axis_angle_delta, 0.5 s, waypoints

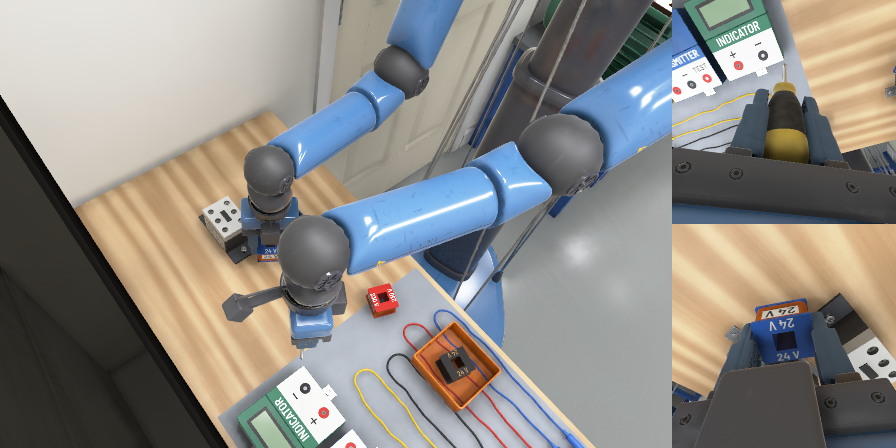R 492 -270 77, 1 0 -100, 65 -76 1, 49. L 631 -92 227, 0 0 -100, -73 -68 0, 30. Base. Camera 849 37 911, -48 -24 -85, -57 81 9

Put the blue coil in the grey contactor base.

right position: -8.3 -3.8 2.2; rotation: 0.01 0.01 -1.00 50.9; gripper: 4.0
left position: 0.0 0.0 0.0; rotation: -0.06 -0.12 -0.99 0.6; gripper: 0.0
base: 0.0 0.0 0.0
